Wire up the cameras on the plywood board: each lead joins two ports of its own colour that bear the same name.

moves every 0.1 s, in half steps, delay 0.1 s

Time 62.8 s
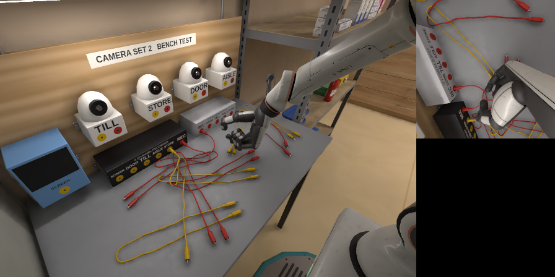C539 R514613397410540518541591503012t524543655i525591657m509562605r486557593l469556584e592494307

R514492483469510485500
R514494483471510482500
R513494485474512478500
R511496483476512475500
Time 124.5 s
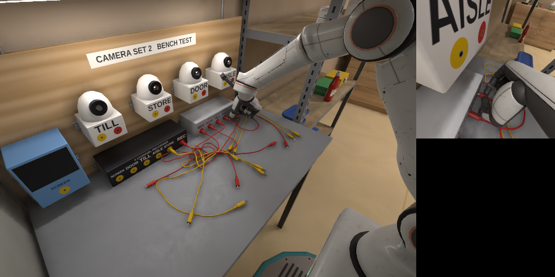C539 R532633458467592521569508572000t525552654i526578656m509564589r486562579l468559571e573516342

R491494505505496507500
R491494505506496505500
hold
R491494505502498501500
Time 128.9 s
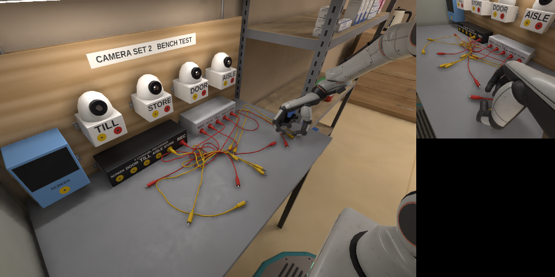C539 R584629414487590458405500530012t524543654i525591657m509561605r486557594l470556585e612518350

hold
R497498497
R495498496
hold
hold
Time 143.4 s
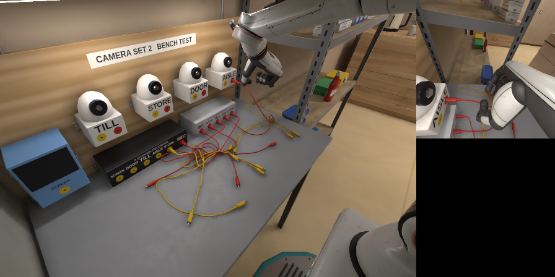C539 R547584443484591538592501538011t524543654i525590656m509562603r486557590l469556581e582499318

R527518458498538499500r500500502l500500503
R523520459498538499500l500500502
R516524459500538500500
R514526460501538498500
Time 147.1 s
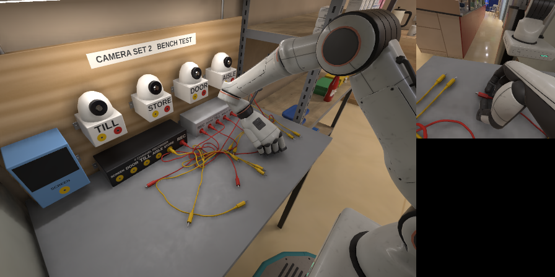C539 R566637407537590524553501415007t525546654i525586656m509561605r486557594l469556584e565523345

Rt499503500i500495500
Rt499503500
Rt499503501i500496501
Rt499503501i500496501
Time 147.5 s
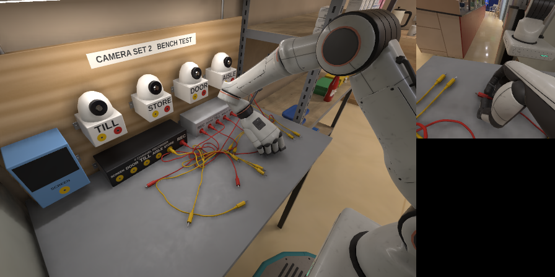C539 R566637407537590524553501415002t525548654i526582656m509561605r486557594l469556584e565523345

Rt499504500i500500501
Rt500504498i501496498m500500499r500500499
Rt501513493i503487492m500500496r500501496l501500497
Rt502522488i504478486m500499495r500500496l501501496
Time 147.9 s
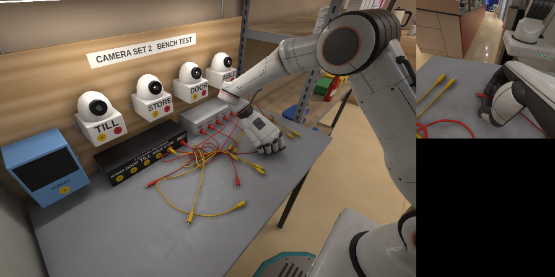C539 R566637407537590524553501415000t525551654i526580657m509561605r486557594l469556584e565523345

Rt503523487i505477485m500500495r500500496
Rt503524487i504476485m500500495r500500496l501501497
Rm500500496r500500496l501501497
Ri505477486m500500496r500501496l500501497
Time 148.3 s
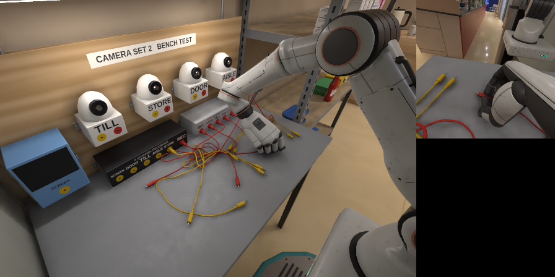C539 R566637407537590524553501415000t525552653i526578655m509561598r486557588l470557580e565523345

Rm500500496r500501496l500501497
R501496498m500500496r499501496l500501497
R501486498m500501496r499501496l500501497
R500472497500496500500t503523487i505478486l500501497
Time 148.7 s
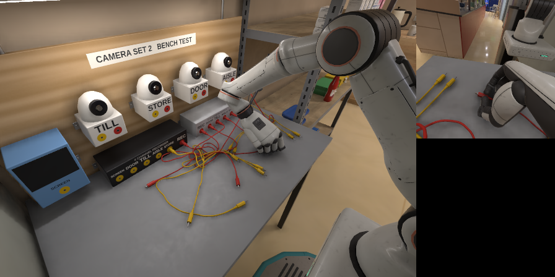C539 R566637406537590524553501415000t525552654i526578656m509561593r486558583l470558575e565523345

R495458496500490500500t502519490i504482489m500501497r500501497l500501497
R491446495500480500500t502515493i503486492m500501496r500501497l500501497
R489436494501472498500t501512495i502489494m500501497r500502498
R485434493501468498500t501512494m500502499
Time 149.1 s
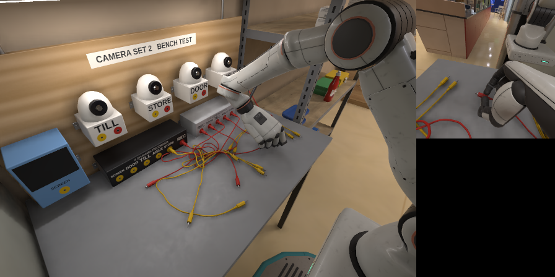C539 R565629406534590526560501420000t525552654i526578656m509563588r486559579l469560571e567518340

R481438492500466497500t502515493i503486492m500501501r499502500l500499501
R479444494500464497500t502518491i503484490
R478448495501466498500t503520489i503481488m500500501
R475450495501466498500t503523487i499479486r500501500l501500501
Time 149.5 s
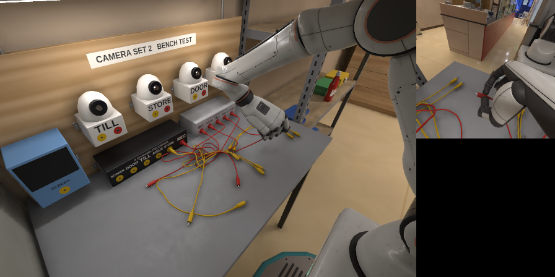C539 R560615405527590535579500439000t525552654i531578656m509564588r485561578l468560571e569509329

R474454494501466498500t505525485i500477484
R471458494501464498500
R469462493501464498500
R467466496502464501500
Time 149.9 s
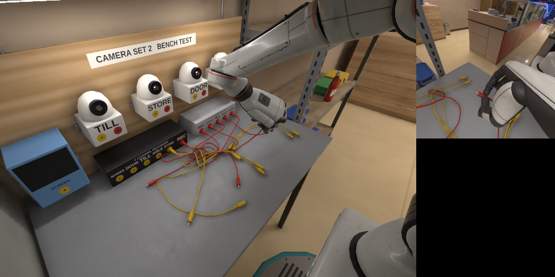C539 R553605405517589542593500462000t525552654i527578656m509564588r486561579l468560572e572503319

R467470496502466501500
R464472496500466500500
R460472498500464500500
R459476500502464501500
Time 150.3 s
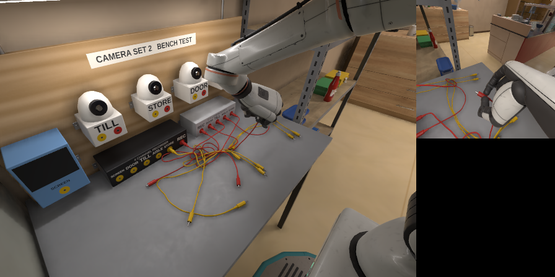C539 R546600404506589545599500485000t525552654i526578656m509564588r486561579l468560572e576499311

R458478501502464501500t504522487i504479486
R458482504500464500500t504520489i504481488
R455482507502464501500t504523487i504479486
R456484510502464501500t505525486i505477485
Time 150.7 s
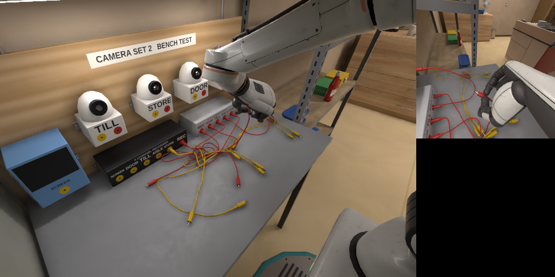C539 R534594405493589545599500516000t525552654i527578656m509564588r486561579l468560572e579497306

R455486514502464501500t504525486
R454490522502464501500
R453490526502464501500
R452490533500464503500
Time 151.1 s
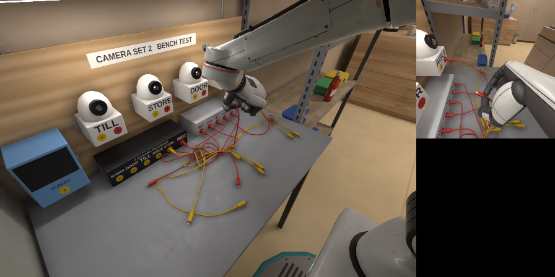C539 R523592408481589542590500543000t525552654i526578656m509564588r486561579l468560572e581496304

R450492539500464503500
R449494546500468503500
R447496552503472503500
R460496542503480503500
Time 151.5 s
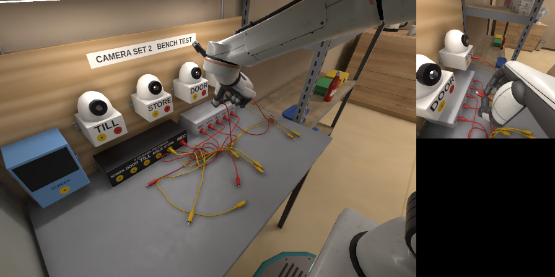C539 R511591417470589535576500565000t525552654i526578657m509564588r486561579l468560572e580497307

R482496519
hold
R503498500t505523487i505478486
Rt504519490i504482489m500500499r500501499l500500499
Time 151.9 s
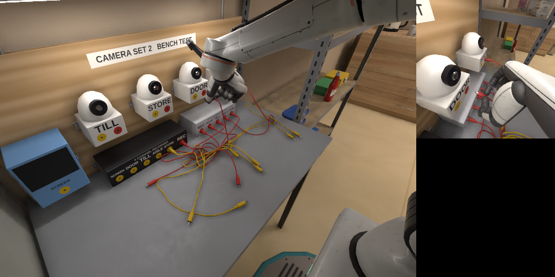C539 R505590422467588533570500571000t525552654i526578657m509564588r486561579l468560572e578498309

Rt503515492i503486491m500501497r500502497l500501498
Rt503511495i502490494m500501498r500501498
R499498504495500496500m500500501l501500500
R491498511489498488500r499499501l501499501
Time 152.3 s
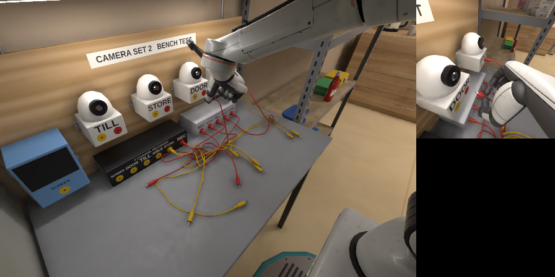C539 R505590422466588534570500571000t525552654i526578656m509565586r486563577l468561570e578498309

R486498517483498483500t502513494i502489494m500499502l501499502
R485498519483498483500t502511494i502490494
R487498515489498488500t503514493i503487493r500500501
R490498510t503517491i503485491
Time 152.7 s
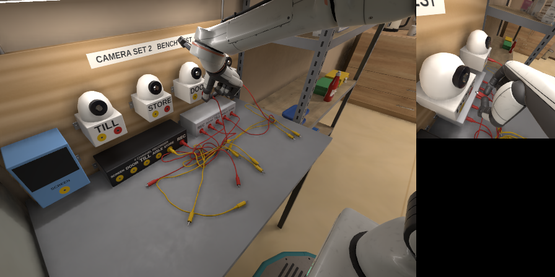C539 R503591425476594523569500572000t525552654i526578656m509564588r485561579l468560572e571502316

R491496508498500499500t503519490i503483489
R494498508500500500500t503515493i502486492m500500499r500501499l501500499
R496498507t503511494i502490494
Rt504514493i503487493r500500499l501500500
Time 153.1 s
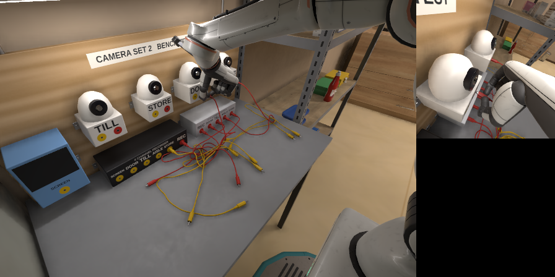C539 R501591427478595521569500572000t525552654i526578656m509564588r485562579l468560572e568504318

Rt504517491i503485491m500500501
Rt504519490i503483489
Rt505523488i504480487
Rt505524486i505478485
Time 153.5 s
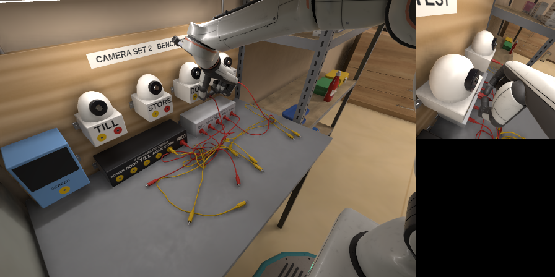C539 R500591427478595521569500572000t525552654i526578656m509564588r486562579l469560572e568504319

Rt505525485i504477484
R501498498502502501500
R503494500506504508500
R500492500508506509500
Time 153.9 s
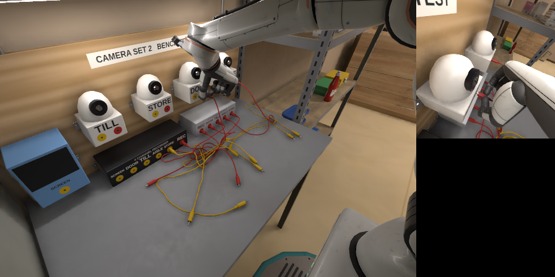C539 R500591427478595521569500572000t525552654i526578656m509564589r486562579l469560572e568504318

R497490500506504505500
R493490502505502504500
R492492506505500507500
R491494508
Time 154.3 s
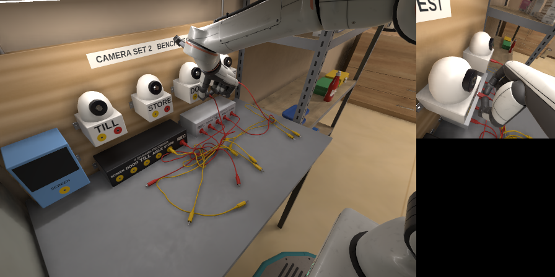C539 R500590427474593526572500570000t524552654i527578657m509564589r486562579l469560572e569503317

R488490508498500499500
R486488507498502496500
R491492505502498501500
R492496506506496505500t504524486r500500501
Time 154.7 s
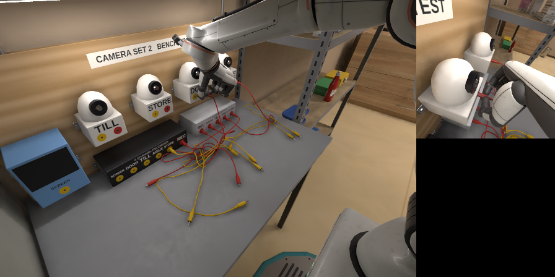C539 R499590428474593526572500569000t524553654i526578657m509564589r486562579l469560572e568504318

R493496505505496504500
hold
hold
R496496502t503515492i503485491
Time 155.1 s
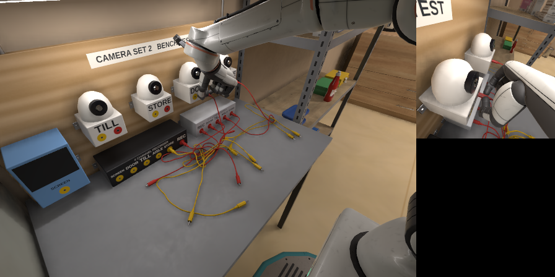C539 R499590428473592527571500570000t523553654i526578657m509564589r486561579l469559572e569503318

R500496500t501503499i501497499
R502496501t500499500i500501500
R503496500t500498500i500501500
R510488490t500498500i499502500
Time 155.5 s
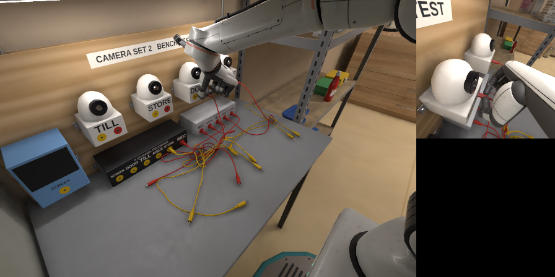C539 R499590429472592528571500571000t523552654i527579657m509564589r486562580l469559572e569503317

R523478478t500497500i499503500
R540472460t501493500i499509500m500499505r500498503l501498503
R553474451i499509499m500497510r500498504l500498505
R567484441i499506500m500497511r500497509l501497505
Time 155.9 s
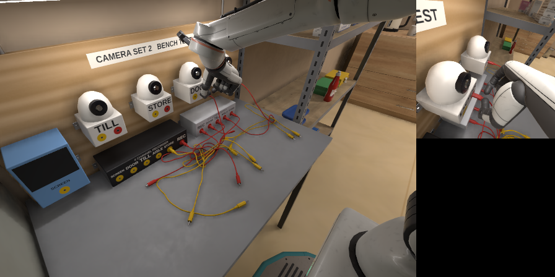C539 R503586424472592528571500571005t523548654i525584657m509564590r486561580l469559573e574500313

R576498436500500503500m499500509r500499506l501498506
R582514438m499501506r500500505l501500505
R581528445500500500500m500500503r500500503l500500504
R579550461m500500503r500500503
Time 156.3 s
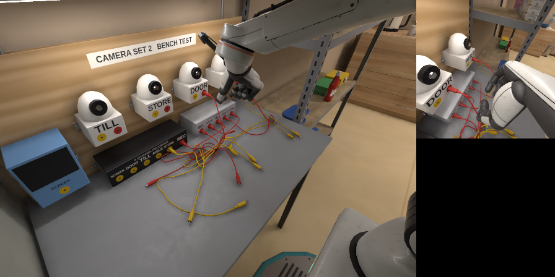C539 R518585411470591529570500571011t524543654i525590657m509562603r486559589l469556580e589494300

R573566477500500500500r500500503l501500502
R563578495r500499502l501500502
R556582504500502500500r500499502
R548586514502502501500
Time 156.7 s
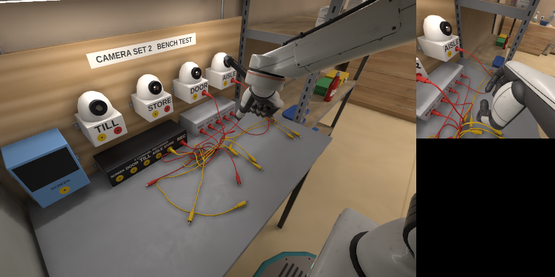C539 R534599405469591529570500572011t524543654i524590657m509561605r486558593l470556584e595492294

R537586525
R506574543
R475562562503500500500
R460558565
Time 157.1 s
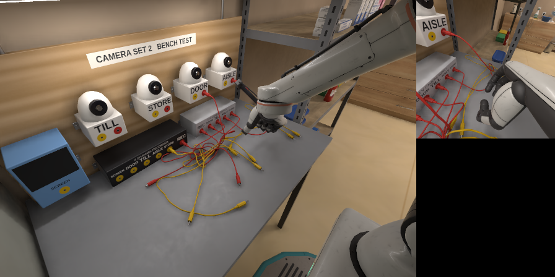C539 R541617411469590530570501571011t524543654i524590657m509561605r486557594l470556584e589494304

R458556554
R473534533
hold
hold
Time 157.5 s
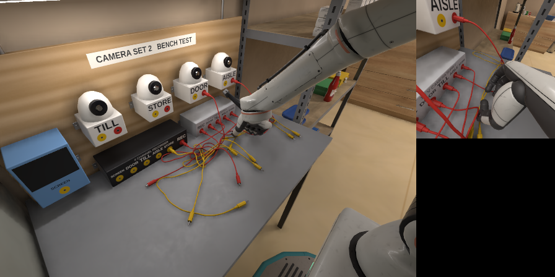C539 R534629422469590530570500571011t524543654i524590657m509561605r486557594l470556584e578500318

R498496499502500501500
hold
R500498500
Ri500498500
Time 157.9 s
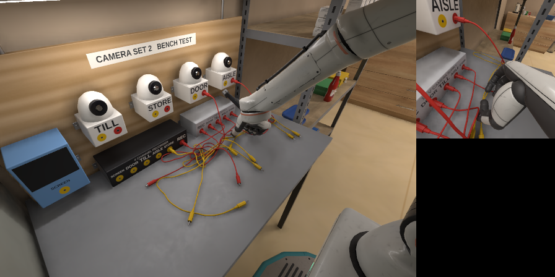C539 R533629423468590531570500571011t524543654i524590657m509561605r486557594l470556584e578500318

R498504509t501504501i501494500
R495512519
R494518526t500504500i500494499
R493520528t500503500
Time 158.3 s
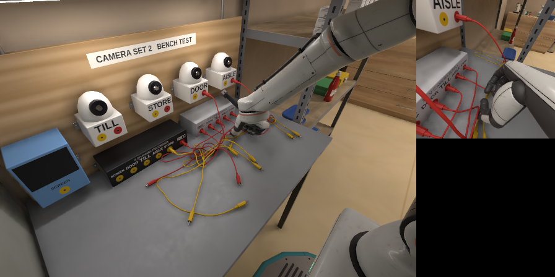C539 R532631425469590531570500572005t525547655i525585657m509561605r486557594l470556584e577502320

R495520519i500498500
R499520507t500499500
R501518498t501503498i501495498m500500498r500500499l500500499
R501518498t500502500i500499500m500501500r500499500l500500501
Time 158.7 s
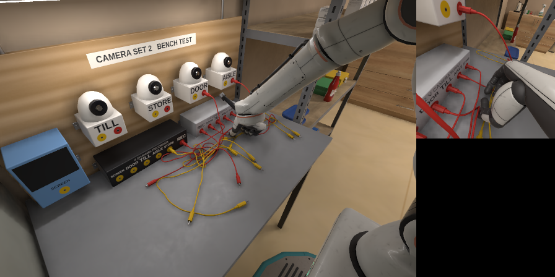C539 R531635429468590530570500572003t524548654i525583657m509561605r486557594l470556584e574505325

R507514495500502500500t500504499i500496498m500500499r500500499l500500499
R516506490500504500500t500501501i500502501m500500501r500500501l501500501
R532504477500506500500m500500501
R542502467500508500500i499503501
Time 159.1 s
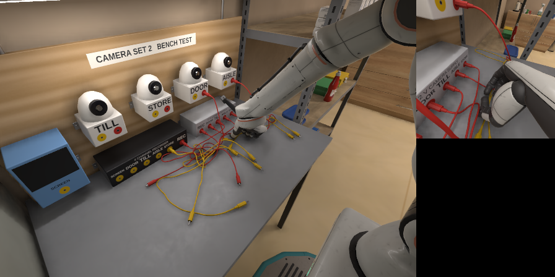C539 R533637428469590531571500571000t525552654i526581656m509561604r486557594l470556584e573505326

R554504459500510500500t498499501
R561504454500512500500i498503501
R560504456498512499500
R555504458498512499500
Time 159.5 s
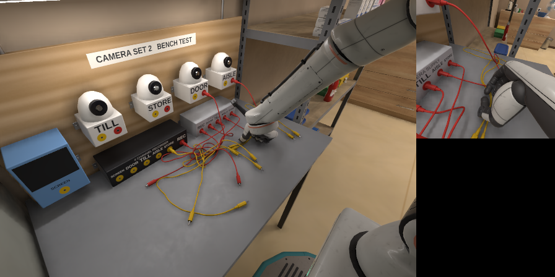C539 R543637420471589534576500566000t525551654i526583656m509562605r486557594l470556585e577502321

R546504466498510499500
R536504472t498499501
R521504484500504500500
Rt498498501
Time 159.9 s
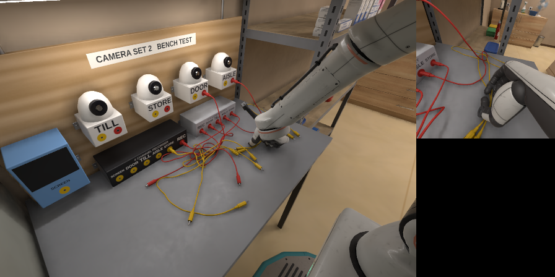C539 R552637414473590535579500561000t525551655i525583657m509562605r486557594l470556585e581499317

R505506497
hold
hold
R514504496i499501501
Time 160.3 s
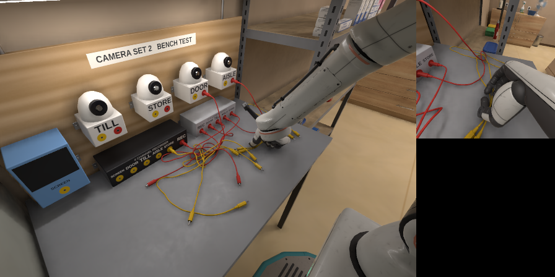C539 R552637413473589536580500561000t525551655i525583656m509562605r486557594l470556585e581499317

R528504494t497499501
R546504491t497499501
R557506490
R564506488
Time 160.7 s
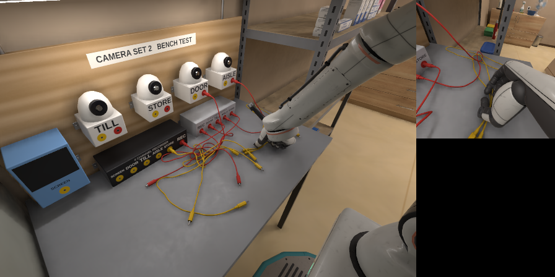C539 R559637412473590535580500561001t525550655i525583657m509562605r486557594l470556585e584498315

R564506488
R557506490498500499500
R548506492
R529506493
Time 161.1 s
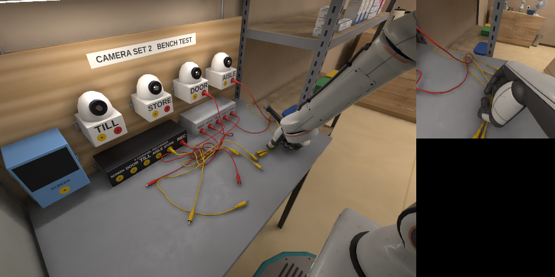C539 R571637411473590535579500561001t524550655i525583657m509562605r486557594l470556585e589496313

Rt497500501
hold
hold
hold
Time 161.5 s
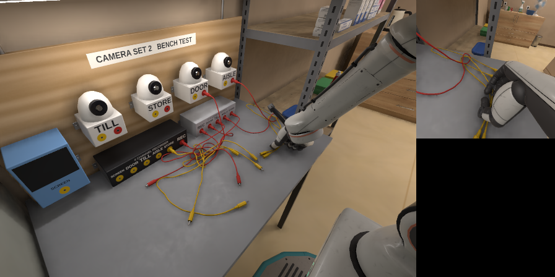C539 R573637410473590535579500561000t524551655i525583657m509562605r486557594l470556585e590496312

R495478488501496498500t497498501i499503501
R483452476501488496500t497491501i498510500
R471444466496480489500t500486501i498513499
R465456458490476484500t501484501i498514499
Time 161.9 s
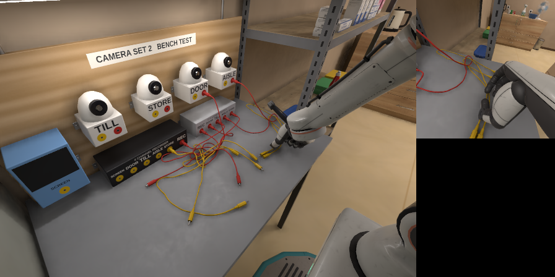C539 R571631407474590534576498565010t521545656i525590657m509562605r486557594l470556585e593494306

R459466459484474485500t499485508i497514509
R460472460479474485500t498487514i498508513
R462474461477472487500t496493511
R464476462478470489500i500504505
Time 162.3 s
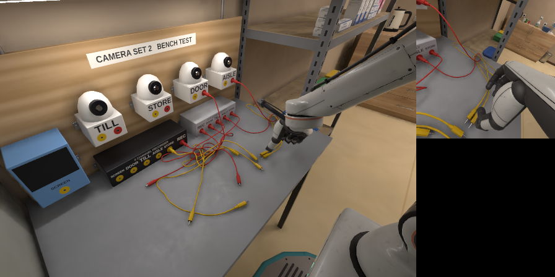C539 R563624397480596518562498578038t520525667i521606668m509562605r486557594l470556585e597492295

R462478461477470494500t501500501
R462480461475470495500t502501500
R460482460476468498500t503501499
R460486460477468499500t501499500
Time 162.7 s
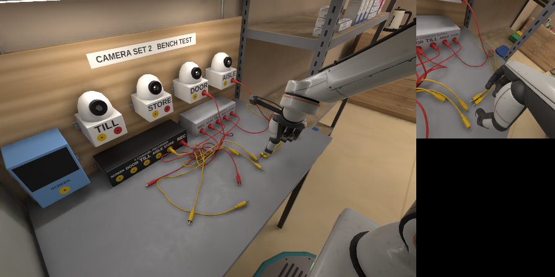C539 R555620387484599498544509589039t521525670i521610671m509562605r486557594l470556585e601492289

R463506460476470498500
R465524464476474498500
R479522478484484500500
R494506492
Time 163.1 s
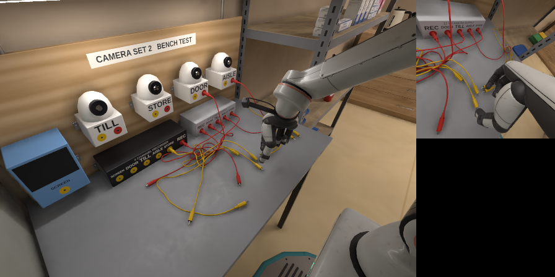C539 R547622379489597479526523594040t521524670i521610671m509562605r486557594l470556585e600492290

hold
hold
R498510499
R497520495
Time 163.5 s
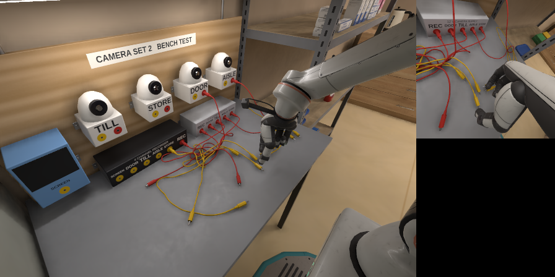C539 R547622378488597478525524594040t521524670i521610671m509562605r486557594l470556585e599492291

R495524493
R497522495500500500500
R498522496
R501518498
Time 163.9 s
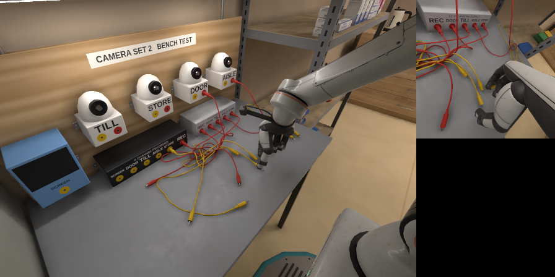C539 R546628377488597478525524594040t521524670i521610671m509562605r486557594l470556585e597492294

R500514500
R502510501
R502504507
R503500513
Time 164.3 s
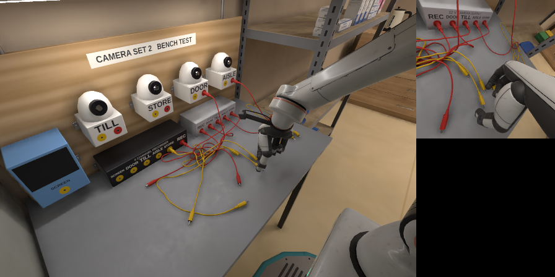C539 R546631377488597478525524594040t521524670i522609671m509562605r486557594l470556585e596492296

R502500517
R502500520
R502500520i499502501
R501500521
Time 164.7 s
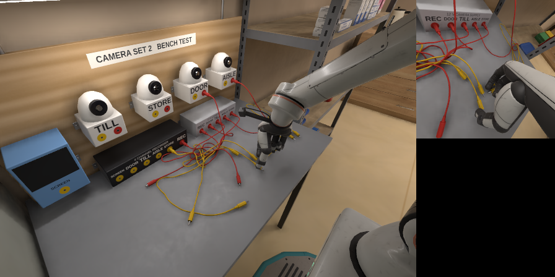C539 R546631381488597478524524594040t521524670i522608671m509562605r486557594l470556585e594493298

R499502523
R499502523
R501502521i500503501
R501500521i500505501
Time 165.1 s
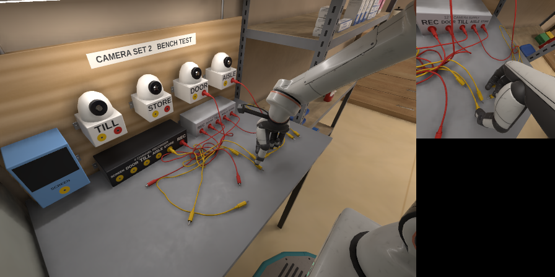C539 R546631386488597478524524594039t521524670i521607671m509562605r486557594l470556585e593493301

R501502521
R501500521i500505501
R500488513
R501476506i500505500
